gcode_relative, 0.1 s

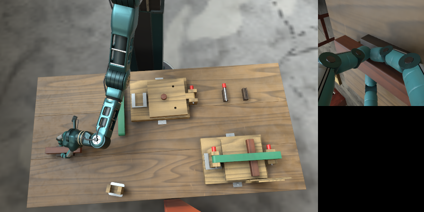R 567 -294 40, 18 -64 -75, 39 75 -54, 19, tips 0 -9 153, 5 3 151, -33 19 156. Base. Camera 716 165 1221, -30 -3 -95, -8 100 -1

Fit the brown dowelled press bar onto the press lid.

G91 G1 X-0.1 Y0.1 Z0.8 A0.0 B0.0 C0.0 S3.9
